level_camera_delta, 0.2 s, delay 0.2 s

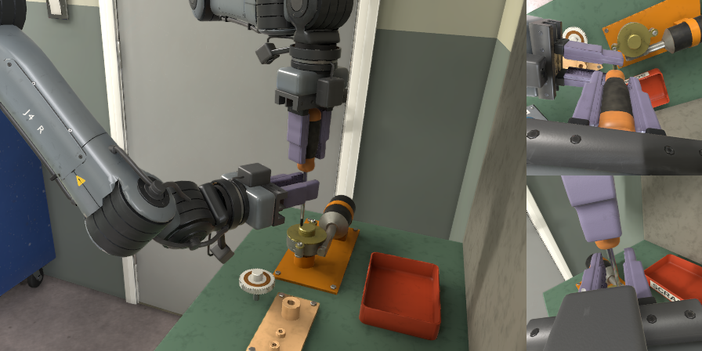R 74 288 633, 79 5 61, 61 -1 -79, 25. L 76 232 636, 1 100 0, 80 -1 61, 28. Base. Camera 461, 2 40 92, 100 -5 0

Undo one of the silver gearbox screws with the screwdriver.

R495500497500500500510 L500500500500500500472 B500500500
